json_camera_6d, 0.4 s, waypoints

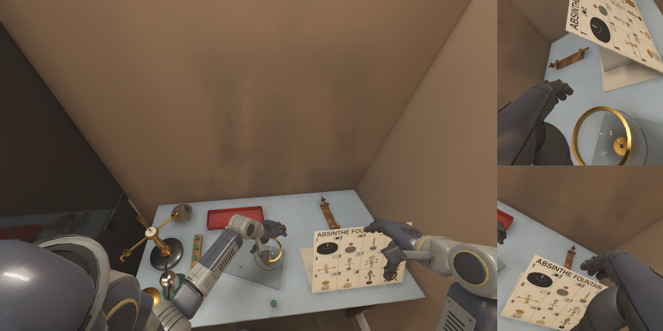R 334 219 474, 0 73 68, 11 -67 73, 96, tips 15 -12 123, 21 106 124, 4 106 125, -13 107 122, -28 104 102. L 84 320 753, -1 74 68, -88 31 -35, 96, tips 15 30 112, 21 -123 113, 4 -124 114, -12 -124 110, -29 -119 91. Base. Head 18 43. Camera 959, 0 -73 -68
{"right": {"position": [0.334, 0.219, 0.474], "rotation": [-0.994, -0.073, 0.080, 0.108, -0.675, 0.730], "gripper": 0.096, "thumb": [0.015, -0.012, 0.123], "index": [0.021, 0.106, 0.124], "middle": [0.004, 0.106, 0.125], "ring": [-0.013, 0.107, 0.122], "little": [-0.028, 0.104, 0.102]}, "left": {"position": [0.084, 0.320, 0.753], "rotation": [0.473, 0.598, -0.647, -0.881, 0.315, -0.354], "gripper": 0.096, "thumb": [0.015, 0.030, 0.112], "index": [0.021, -0.123, 0.113], "middle": [0.004, -0.124, 0.114], "ring": [-0.012, -0.124, 0.110], "little": [-0.029, -0.119, 0.091]}, "base": [0.000, 0.000, 0.000], "head": [0.308, 0.746]}

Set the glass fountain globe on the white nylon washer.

{"right": {"position": [0.333, 0.219, 0.474], "rotation": [-0.994, -0.072, 0.080, 0.108, -0.675, 0.730], "gripper": 0.096, "thumb": [0.015, -0.012, 0.123], "index": [0.021, 0.106, 0.124], "middle": [0.004, 0.106, 0.125], "ring": [-0.013, 0.107, 0.122], "little": [-0.028, 0.104, 0.102]}, "left": {"position": [0.088, 0.329, 0.759], "rotation": [0.448, 0.609, -0.654, -0.894, 0.306, -0.328], "gripper": 0.096, "thumb": [0.015, 0.030, 0.112], "index": [0.021, -0.123, 0.113], "middle": [0.004, -0.124, 0.115], "ring": [-0.012, -0.124, 0.111], "little": [-0.029, -0.120, 0.090]}, "base": [0.000, 0.000, 0.000], "head": [0.308, 0.746]}
